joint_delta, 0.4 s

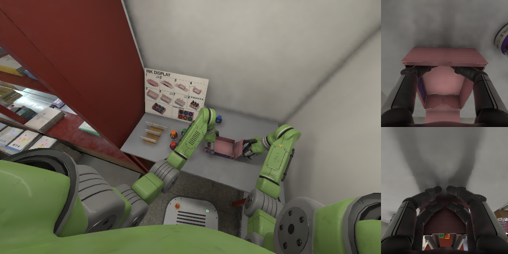R joints 25 -22 63 64 149 144 -65, 440 -249 33, 6 43 -90, -99 15 0, 7, tips 18 -12 147, 18 12 147, -18 12 147, -18 -13 147. L joints -28 2 42 64 147 128 -23, 468 -75 22, -3 -24 -97, 99 -15 0, 13, tips 18 14 147, 18 -15 147, -18 -61 146, -18 60 146. Torso joints 684. Base. Camera 101 8 720, 56 8 -82, 13 -99 0

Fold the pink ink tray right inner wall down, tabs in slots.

R505512480506591526516501t500500500i500501500m500499501r500501500 L504499489500514485504501t500502501i500500500m500510501r500492501 B500500500
